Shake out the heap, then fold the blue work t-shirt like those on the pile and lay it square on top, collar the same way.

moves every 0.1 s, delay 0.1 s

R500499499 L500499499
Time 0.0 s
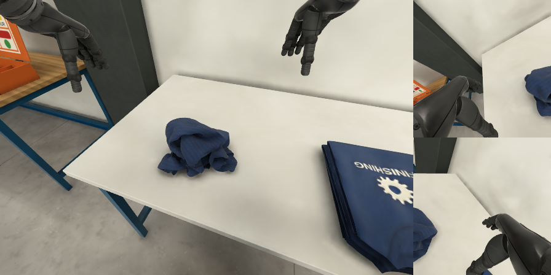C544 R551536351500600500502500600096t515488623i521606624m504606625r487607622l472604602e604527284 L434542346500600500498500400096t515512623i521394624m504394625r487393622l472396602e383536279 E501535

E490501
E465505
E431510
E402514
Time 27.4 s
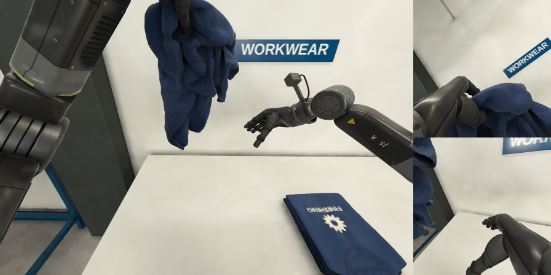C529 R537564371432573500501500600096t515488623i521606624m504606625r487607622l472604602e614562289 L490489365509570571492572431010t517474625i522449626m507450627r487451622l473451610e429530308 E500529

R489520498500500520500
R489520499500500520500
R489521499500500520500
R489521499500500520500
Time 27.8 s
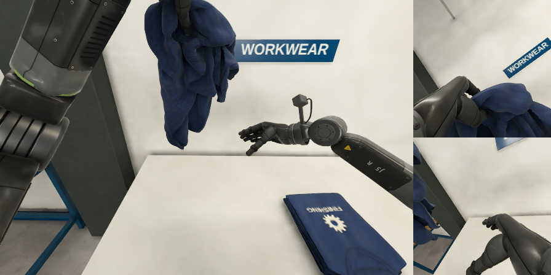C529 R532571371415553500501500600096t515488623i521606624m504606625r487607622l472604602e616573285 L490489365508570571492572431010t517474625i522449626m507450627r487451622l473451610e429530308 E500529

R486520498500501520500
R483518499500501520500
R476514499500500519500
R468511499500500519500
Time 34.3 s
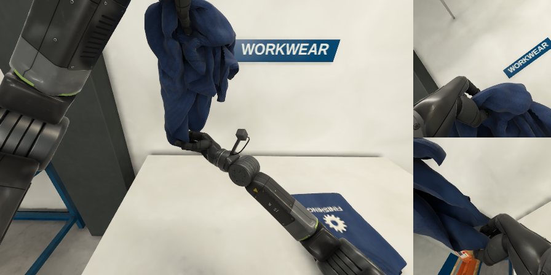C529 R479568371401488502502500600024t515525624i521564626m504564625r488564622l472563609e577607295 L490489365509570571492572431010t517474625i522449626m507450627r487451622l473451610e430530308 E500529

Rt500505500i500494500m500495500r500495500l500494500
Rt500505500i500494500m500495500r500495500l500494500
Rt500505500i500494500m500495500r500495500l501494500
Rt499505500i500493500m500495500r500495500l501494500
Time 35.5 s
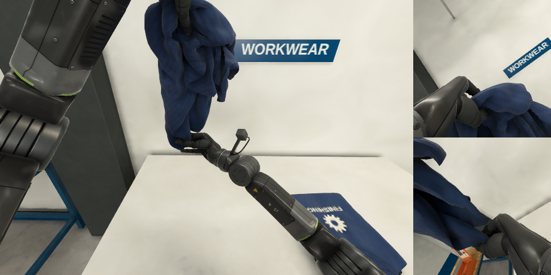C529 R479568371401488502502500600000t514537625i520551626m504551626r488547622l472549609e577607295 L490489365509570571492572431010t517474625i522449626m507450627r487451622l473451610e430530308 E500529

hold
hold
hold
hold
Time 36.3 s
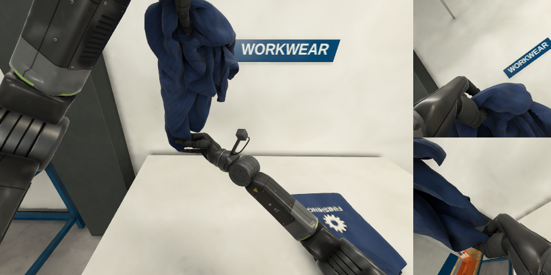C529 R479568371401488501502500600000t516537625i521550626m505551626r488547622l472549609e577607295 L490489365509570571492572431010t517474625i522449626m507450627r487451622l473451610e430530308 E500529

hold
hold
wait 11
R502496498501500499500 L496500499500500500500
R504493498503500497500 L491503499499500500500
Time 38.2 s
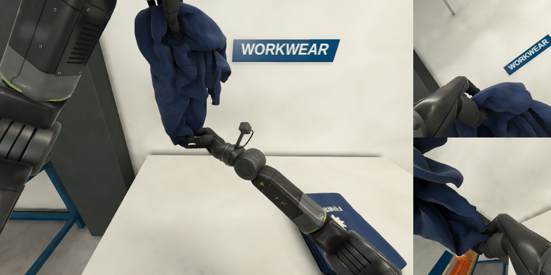C529 R483564371400497501501492600000t516537625i521550626m505550626r488547622l472549609e581602297 L483492365508572569492570429010t517474625i522449626m507450627r487451622l473451610e425532308 E500529

R518474497512500484500 L462515500496500501500
R518475497512500484500 L462515500496500501500
R519475497512500484500 L462516500496499501500
R518474497512500484500 L462516501495499500500e472514491
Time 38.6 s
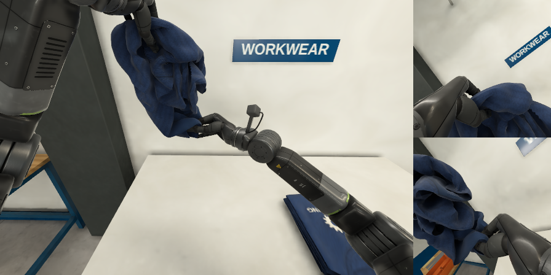C529 R490555370402518503498477597000t516537625i521550626m505550626r488547622l472549609e591589300 L469499366508575565491566425010t517474625i522449626m507450627r487451622l473451610e415538307 E500529

R518475498512500484500 L462515501495500500500
R517475498512500484500 L462515501495500501500
R518475498512500484500 L463515500496500501500
R517474497512501484500 L465516500496500501500
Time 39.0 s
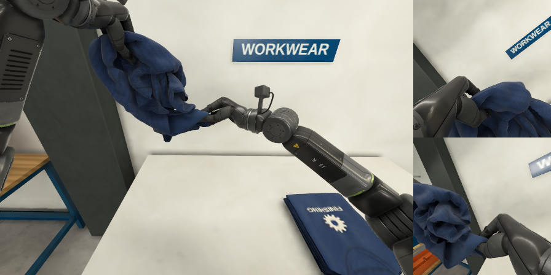C529 R497547370408538507492463592000t516537625i521550626m505550626r488547622l472549609e597577300 L454505367507580560491560421009t517474625i522449626m507450627r487451622l473451610e405544303 E500529

R515472496512502485500 L470518500496500500500
R511468496513503486500 L478520501496500500500
R508464495513504486500 L489523500497500501500
R505460495514505487500 L497526499497499501500
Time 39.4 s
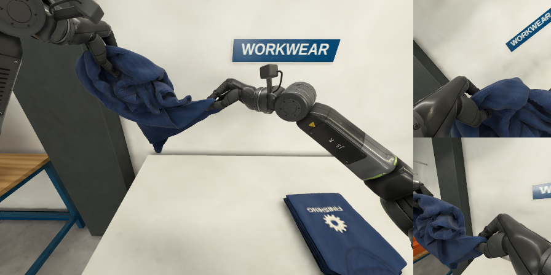C529 R503536370418554518485450585000t516538625i521550626m505550626r488547622l472549609e600566300 L443513368507583556491556418009t517474625i522450626m507450627r487452622l473451610e397550300 E500529

R502456494514506488500 L505528499497499501500
R500455494515507489500 L508529499497500501500
R499454493515508489500 L510530499497500501500
R499454493515508489500 L510531499497500500500
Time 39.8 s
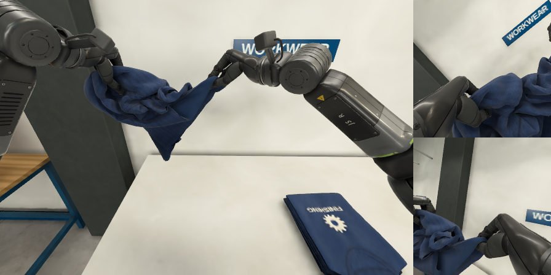C529 R504520369430562535483437576000t516538625i521550626m505550626r488547622l472549609e598554302 L445525368506585553490553416009t517474625i522450626m507450627r487452622l473451610e395556299 E500529

R499454494515508489500 L511530499497500500500
R500455494514507490500 L510529499497500500500e498514498
R499460494513506490500 L509526499497500501500e498512498
R500465495511506492500 L508523499e497511497
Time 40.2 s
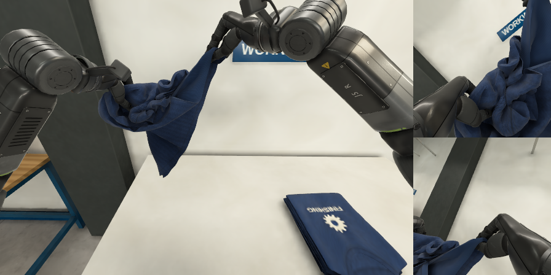C529 R504503368444563554480427565000t516538625i521550626m505550626r488547622l472549609e594541302 L449537368506587550491550414009t518474625i522450626m507451626r487452622l473451610e394563298 E500529

R500474496509504494500 L506518499498500501500
R502481497506503496500 L504512499
R502490497
Lt500463486
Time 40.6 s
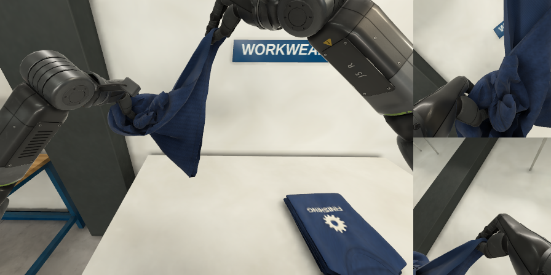C529 R504495367452561563476422558000t516538625i521550626m505549625r488547622l472549609e591534301 L451544368506588548491548413009t519474625i522449626m507451626r487454621l473451610e394566297 E500529

hold
hold
hold
hold
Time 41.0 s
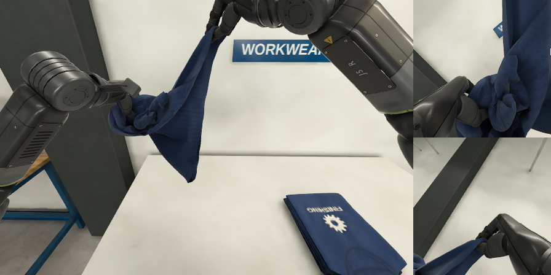C529 R504494367452561563476422558000t516538625i521550626m505549625r488547622l472549609e591533301 L451544368505588548491548413009t519474625i522449626m507451626r487454621l473451610e394566297 E500529

hold
hold
hold
hold
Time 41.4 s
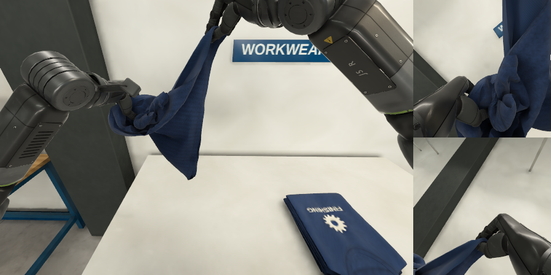C529 R504494367452561563477422558000t516538625i521550626m505549625r488547622l472549609e591533301 L451544368505588548491548413009t519474625i522449626m507451626r487454621l473451610e394566297 E500529

hold
hold
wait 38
L501498498
hold
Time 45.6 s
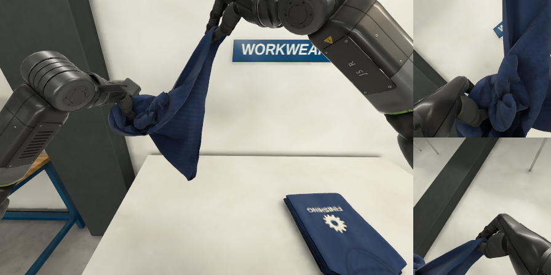C529 R504495367452561563477422558000t516538625i521550626m505549625r488547622l472549609e591533301 L451544368505588548491548413009t519474625i522449626m507451626r487454621l473451610e394566297 E500529

hold
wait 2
L500500499500500500500t499466488i497517493m498508495r501500500l499498500
Lt497487498i499495501m497491501r498482504l495484503
Lt496518502i501465503m499463502r496458504l496464501
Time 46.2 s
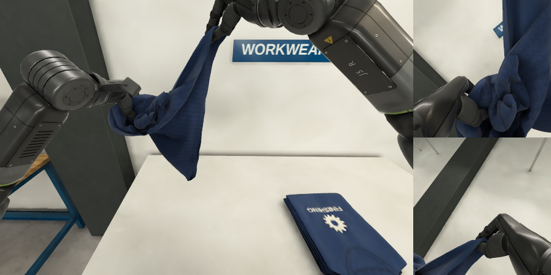C529 R504494367452561563477422558000t516538625i521550626m505549625r488547622l472549609e591533301 L451544368506588548491548413009t519474625i522449626m506450627r487452622l472450610e394566298 E500529

Lt496532500i500455500m498456500r498455500l500457496
Lt496537497i498463497r502470498l502471494
Lt498522496i498480496r504488498l503484494
Lt499507498i499493498m500491498r502492498l502492496
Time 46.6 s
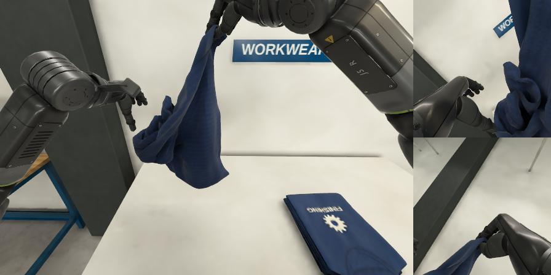C529 R504494367452561563477422558000t516538625i521550626m505549625r488547622l472549609e591533301 L451544368506588547491548413080t515501626i522405627m504408628r485407624l470407608e394566297 E500529

Li500499499m500494498
hold
R500498498 Lt501499500
hold
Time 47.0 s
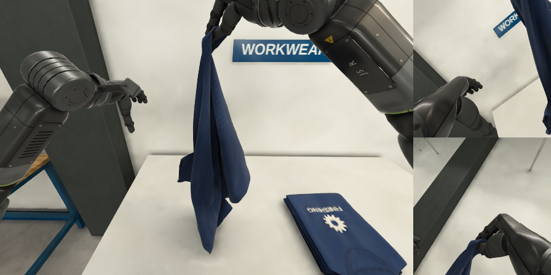C529 R504494367452561563477422558000t516538625i521550626m505549625r488547622l472549609e591533301 L451544368505588547491548413094t514508624i521399625m504399625r487399622l472402606e394566297 E500529

hold
hold
hold
hold
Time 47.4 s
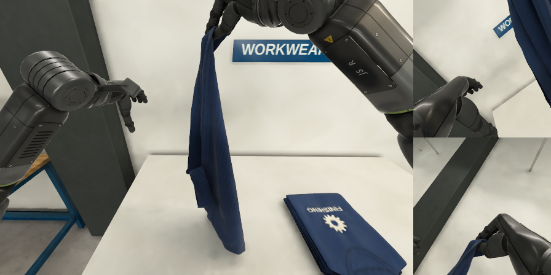C529 R504494367452561563477422558000t516538625i521550626m505549625r488547622l472549609e591533301 L451544368505588548491548413093t515507624i521399625m504399625r487399622l472402606e394566297 E500529

L502498498
hold
hold
hold
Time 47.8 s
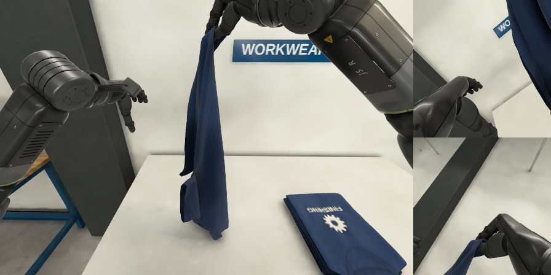C529 R504494367452561563477422558000t516538625i521550626m505549625r488547622l472549609e591533301 L451544368506588547491548413093t515507624i521399625m504399625r487399622l472402606e394566298 E500529

hold
hold
R501494498501500500500 L497496496t500501500i500499500r500499500
R501488498503500501500 L492492492t500505499i500496499m500495500r500494500l499494497
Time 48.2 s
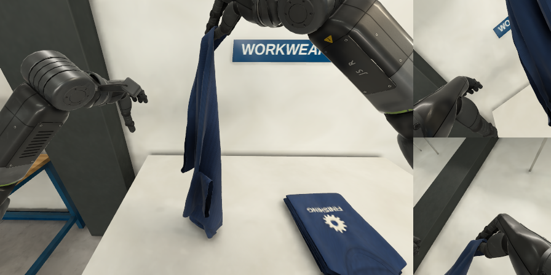C529 R504494367452561563477422558000t516538625i521550626m505549625r488547622l472549609e591533301 L451544368506588547491548413093t515507624i521399625m504399625r487399622l472402606e394566298 E500529

R501478498504499502500 L484484485i500496499
R502470497505498502500 L478478480i500497499
R502462496507498503500 L472472475500501500500l500498499
R501458496508498504500 L468471473500502499500i500499500
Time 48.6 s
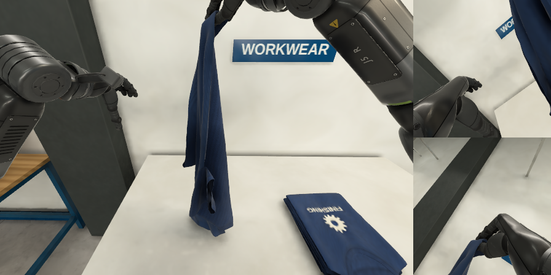C529 R504486367450557566477418553000t516538625i521550626m505549625r488547622l472549609e590531301 L444538362505588548491548413096t515512623i521395624m504394625r487393622l471396603e391564295 E500529

R501455496508498504500 L468474473500503496500
R501455496508498504500 L470483477499504493500
R501456495508498504500 L473494482499506490500
R502457494508498504500 L474502485498507487500
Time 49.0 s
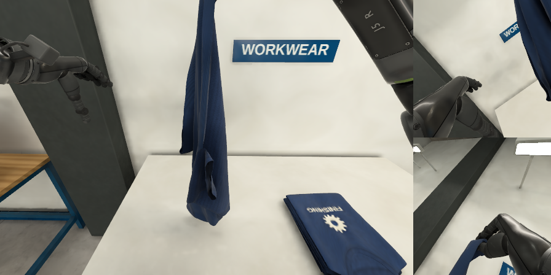C529 R504468366446547570480412543000t516538625i521550626m505549625r488547622l472549609e586525300 L432529353513587547490548413096t515512623i521394624m504394625r487393622l472396602e383561288 E500529

R502457493508498504500 L476508487498509484500
R502456491508498504500 L477510488498509483500
R502457491508499504500 L478511488498510483500
R503457492508499504500 L479510488498509483500
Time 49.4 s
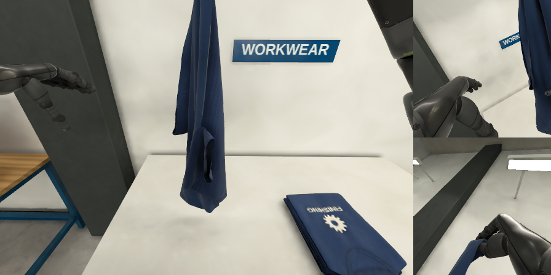C529 R504452364442537572483407534000t516538625i521550626m505549625r488547622l472549609e581518299 L423533348536583542490548413096t515512623i521394624m504394625r487393622l472396602e376569277 E500529

R503461493507499504500 L481509489498508484500
R503466494506499504500 L484508491499507487500e493516479
R502476495505499503500 L489506493499506490500
R502484496 L493504495499504494500
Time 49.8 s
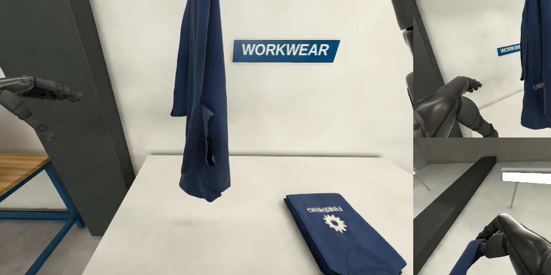C528 R504438363439529574486404526000t516538625i521550626m505549625r488547622l472549609e575512296 L417536345555576536490548413096t515512623i521394624m504394625r487393622l472396602e372577268 E500529

R503491497502500501500 L497501497499502497500
R503495498
hold
hold
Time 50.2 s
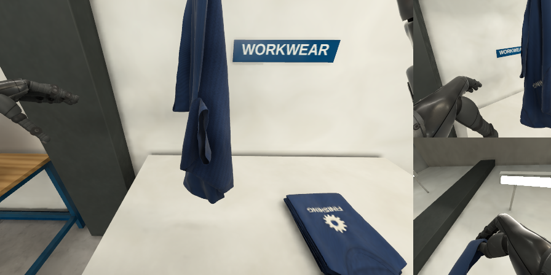C529 R504434362439526575487404523000t516538625i521550626m505549625r488547622l472549609e573510295 L415537344561573533490548413096t515512623i521394624m504394625r487393622l472396602e372579266 E500529

hold
hold
hold
R503499498
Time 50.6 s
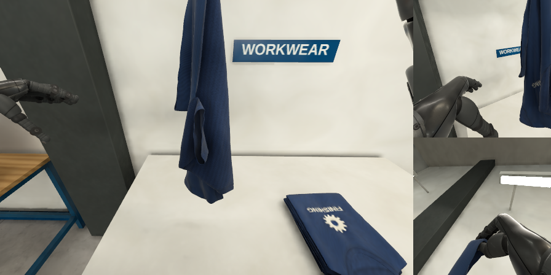C529 R504434362439526575487404523000t516538625i521550626m505549625r488547622l472549609e573510296 L415537344561573533490548413096t515512623i521394624m504394625r487393622l472396602e372579266 E500529

R504499498
hold
hold
hold
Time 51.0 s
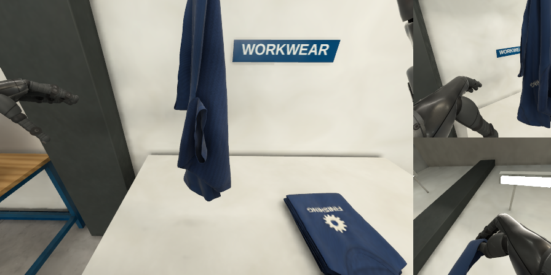C529 R504434362439526575487404523000t516538625i521550626m505549625r488547622l472549609e574510296 L415537344560573533490548413096t515512623i521394624m504394625r487393622l472396602e371579266 E500529

hold
hold
hold
hold
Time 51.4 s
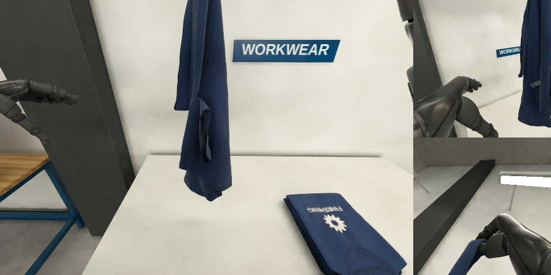C529 R504434362439526575487404523000t516538625i521550626m505549625r488547622l472549609e574510296 L415537344561573533490548413096t515512623i521394624m504394625r487393622l472396602e372579266 E500529

hold
hold
hold
hold
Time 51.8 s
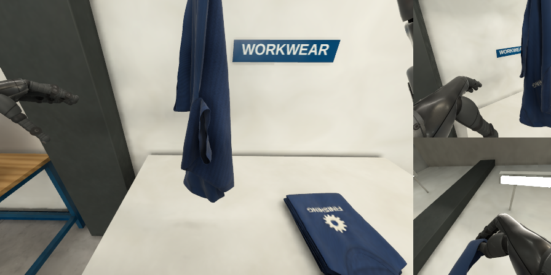C529 R504434362439526575487404523000t516538625i521550626m505549625r488547622l472549609e574510296 L415537344560573533490548413096t515512623i521394624m504394625r487393622l472396602e372579266 E500529

hold
hold
hold
hold
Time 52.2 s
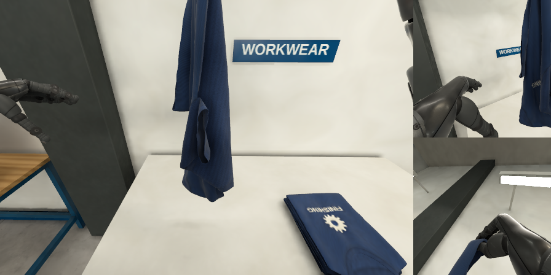C529 R504434362439526575487404523000t516538625i521550626m505549625r488547622l472549609e574510296 L415537344561573533490548413096t515512623i521394624m504394625r487393622l472396602e372579266 E500529

hold
hold
hold
hold
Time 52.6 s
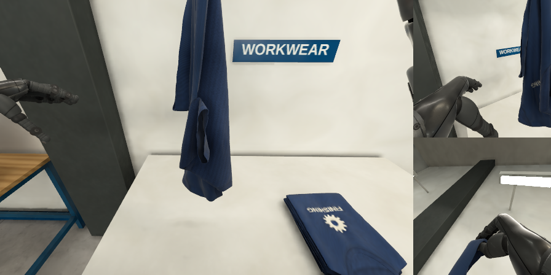C529 R504434362439526575487404523000t516538625i521550626m505549625r488547622l472549609e574510296 L415537344561573533490548413096t515512623i521394624m504394625r487393622l472396602e372579266 E500529

hold
hold
hold
hold
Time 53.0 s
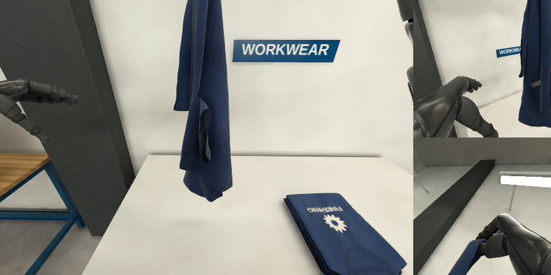C529 R504434362439526575487404523000t516538625i521550626m505549625r488547622l472549609e574510296 L415537344561573533490548413096t515512623i521394624m504394625r487393622l472396602e372579266 E500529

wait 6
L505499500500499498500t500496501i500508501m500505500r500505500l500503502
L508499502499499495500t500490501i500514501m500510500r500511500l501507504
L515499505497498490500t500488501i500514501m500512500r500511500l501509505
L519499508495497487500t500487500i500505500m500512500r500511500l501509504
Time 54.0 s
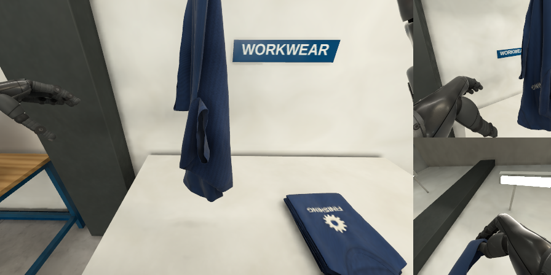C528 R504434362439526575487404523000t516538625i521550626m505549625r488547622l472549609e574510296 L417537345563570533492547412086t515505624i521406625m504401625r487401622l472401605e372579266 E500529

L523499510494496484500t500495500i500504500m500505500r500504500l500504502
L525499511494496483500t500496500m500505500r500504500l500503501
L526499511494495482500t500495500i500503500m500502500r500504500
L527499511494495482500t500498500i500501500r500502500
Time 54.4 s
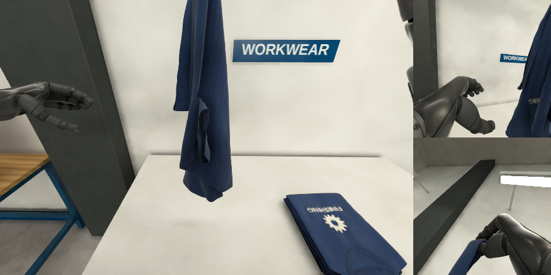C529 R504434362439526575487404523000t516538625i521550626m505549625r488547622l472549609e574510295 L426536349576558531507540409070t515496624i521411625m504411625r487409622l473409608e374582269 E500529

L527499511493495482500m500501500r500502500
L527499510493496482500
L527499510494496481500
L526500511494495481500
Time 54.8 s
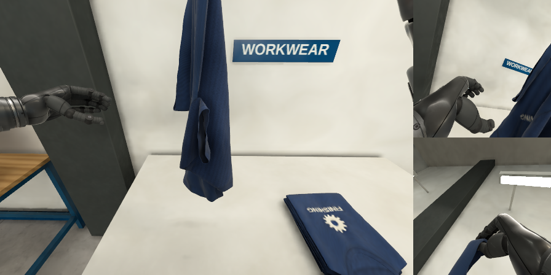C529 R504434362439526575487404523000t516538625i521550626m505549625r488547622l472549609e573510295 L436536354586541531521528406067t515494624i521412625m504412625r487411622l473409609e378586273 E500529

L527500511494495482500
L527500511493495482500
L528500511494496482500
L530500511494496483500
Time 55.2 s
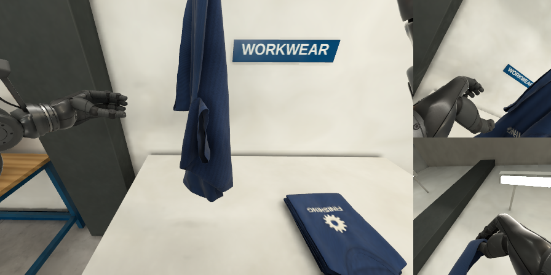C529 R504434362439526575487404523000t516538625i521550626m505549625r488547622l472549609e573510295 L446536358591522534532513406067t515494624i521412625m504412625r487412622l473409609e384592278 E500529

L535500513495496486500
L539499514497497490500
L546500517498498494500
L550500519
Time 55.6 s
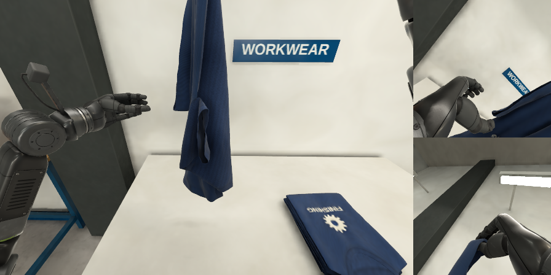C529 R504434362439526575487404523000t516538625i521550626m505549625r488547622l472549609e573510295 L460535364592508537537501407067t515494624i521412625m504412625r487412622l473409609e394596286 E500529

L550499519
L546499517
L536499512
L524499507
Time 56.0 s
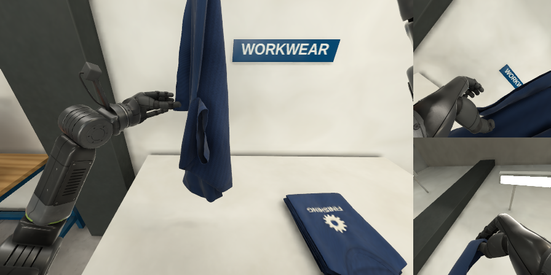C529 R504434362439526575488404523000t516538625i521550626m505549625r488547622l472549609e573510295 L478536371592507538538500407067t515494624i521412625m504412625r487412622l473409609e408596297 E500529

L512499503
hold
hold
hold
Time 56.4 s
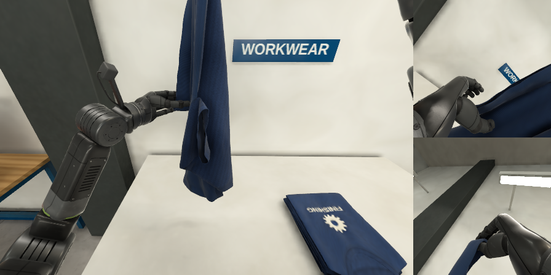C529 R504434362439526575487404523000t516538625i521550626m505549625r488547622l472549609e573510295 L483536373592507538538500407067t515494624i521412625m504412625r487412622l473409609e413596300 E500529

hold
hold
hold
hold
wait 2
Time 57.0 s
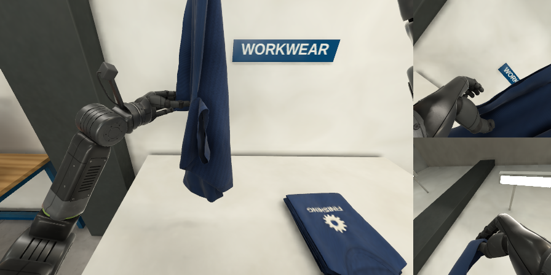C529 R504434362439526575488404523000t516538625i521550626m505549625r488547622l472549609e573510295 L483536373592507538538500407067t515494624i521412625m504412625r487412622l473409609e413596300 E500529

hold
Lt500495500i500505500m500505500r500505500l500507501
hold
Lt500495500i500505500m500505500r500505500l500506500
Lt499495500i500505500m500505500r500505500l499504500
Li500505500m500505500r500505500l499504500
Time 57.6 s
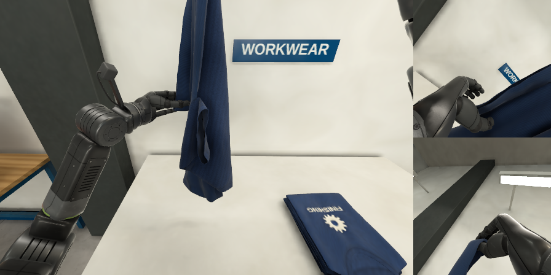C529 R504434362439526575487404523000t516538625i521550626m505549625r488547622l472549609e573510295 L483536373592507538538500407058t516490624i521417625m504417625r487416622l473417609e413596300 E500529

Lt500496500i500505500m500505500r500505500l500504500
Lt500496500i500505500m500505500r500505500l500504500
Lt500496500i500505500m500505500r500505500l500504500
Lt500496500i500505500m500505500r500505500l500504500
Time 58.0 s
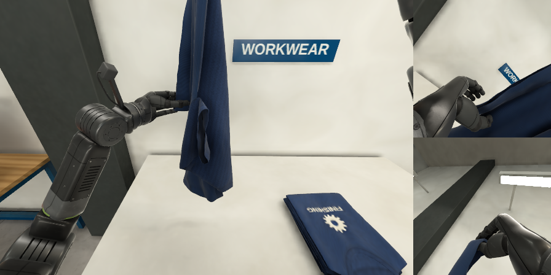C529 R504434362439526575487404523000t516538625i521550626m505549625r488547622l472549609e573510295 L483536373592507538538500407047t515485624i521423625m504423625r487423622l472422609e413596300 E500529

Lt500496500i500505500m500505500r500505500l500504500
Lt500496500i500505500m500505500r500506500l500505500
Lt500496500i500505500m500505500r500506500l500505500
Lt500495500i500505500m500505500r500506500l500505500
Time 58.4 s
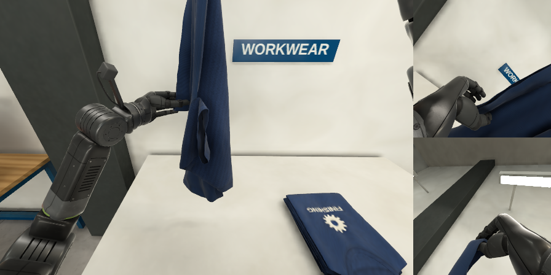C529 R504434362439526575487404523000t516538625i521550626m505549625r488547622l472549609e573510295 L483536373592507538538500407035t515480624i521430625m504430625r487430622l472427609e413596300 E500529

Lt500495500i500505500m500505500r500506500l500505500
Lt500495500i500505500m500505500r500506500l500505500
Lt500495500i500505500m500505500r500506500l500506500
Lt500495500i500506500m500505500r500506500l500506500
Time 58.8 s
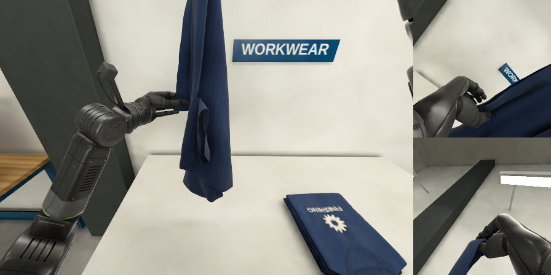C529 R504434362439526575488404523000t516538625i521550626m505549625r488547622l472549609e573510295 L483536373592507538538500407023t515474624i521436626m504436625r487437622l472434609e413596300 E500529

Lt500495500i500506500m500505500r500506500l500506500
Lt500495500i500506500m500505500r500506500l500506500
Lt500495500i500506500m500505500r500506500l500506500
Lt500495500i500506500m500505500r500506499l501506500
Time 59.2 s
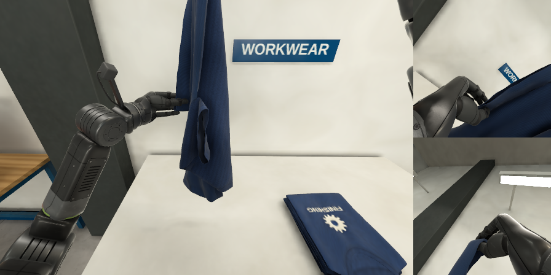C529 R504434362439526575488404523000t516538625i521550626m505549625r488547622l472549609e573510295 L483536373592507538538500407010t515468625i521443626m504442625r487445622l472442609e413596300 E500529

Lt500495500i500506499m500505500r500506499l501506500
Lt500494500i500507498m500505500l500506500
Lt500494500m500506500
Lt500492499
